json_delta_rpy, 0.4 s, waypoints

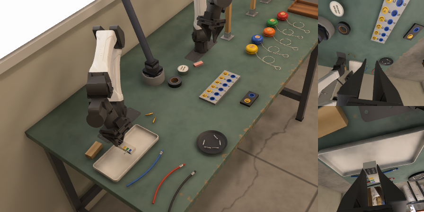R 162 -405 62, 42 2 -91, 0 100 3, 26. L 236 118 226, 3 -43 -90, 100 7 0, 22. Camera 903 -955 1081, -49 53 -69, 78 61 -9

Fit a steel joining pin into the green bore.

{"right": {"position": {"x": -1.5, "y": 0.7, "z": -7.0}, "rotation": {"roll": 0.4, "pitch": 0.3, "yaw": -0.5}, "grip": 0.21}, "left": {"position": {"x": 0.1, "y": 0.1, "z": -0.1}}}
